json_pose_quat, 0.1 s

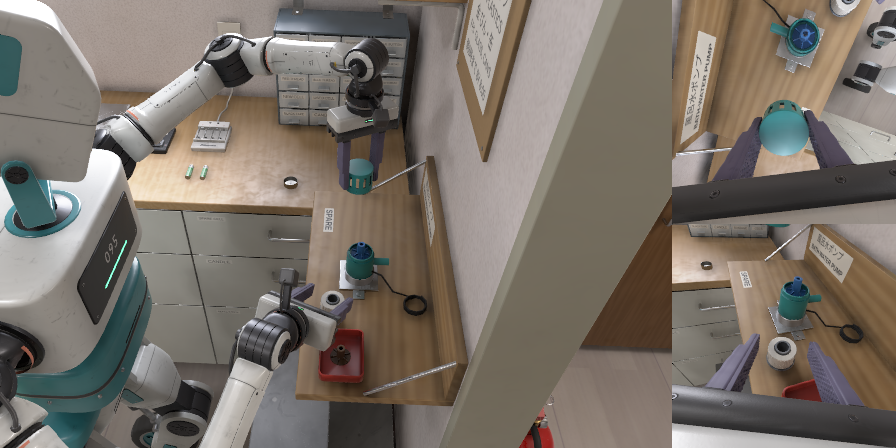R 480 72 69, 33 77 -55, 92 -39 0, 68. L 531 312 166, 0 0 -100, -88 -47 0, 57. Base. Camera 495 -554 860, -1 72 -69, 100 3 3
{"right": {"position": [0.480, 0.072, 0.069], "rotation": [0.263, -0.733, -0.487, -0.397], "gripper": 0.068}, "left": {"position": [0.531, 0.312, 0.166], "rotation": [0.001, 0.857, -0.515, 0.001], "gripper": 0.057}, "base": [0.000, 0.000, 0.000]}

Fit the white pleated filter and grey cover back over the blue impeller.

{"right": {"position": [0.481, 0.073, 0.069], "rotation": [0.263, -0.732, -0.488, -0.396]}, "left": {"gripper": 0.047}}
